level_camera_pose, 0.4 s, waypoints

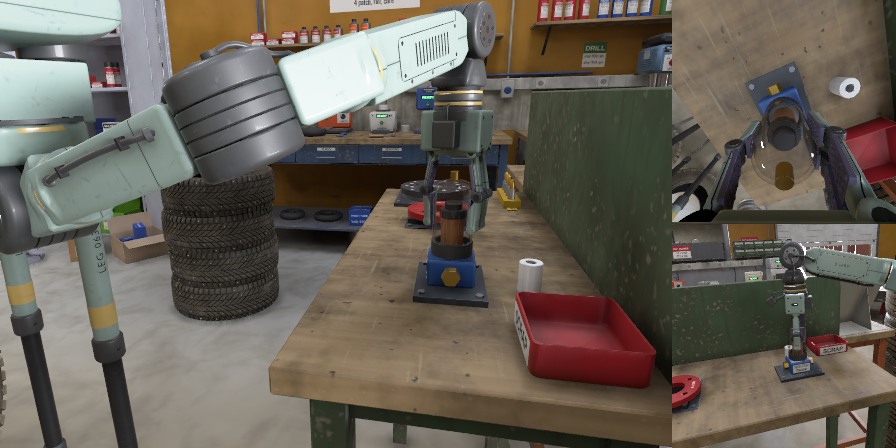R 163 168 641, -1 100 -1, 81 0 -59, 56. Camera 1157, -1 27 96, 100 2 0
R541542410499600499581500441056

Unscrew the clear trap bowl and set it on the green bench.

R541542411500600500596500528050
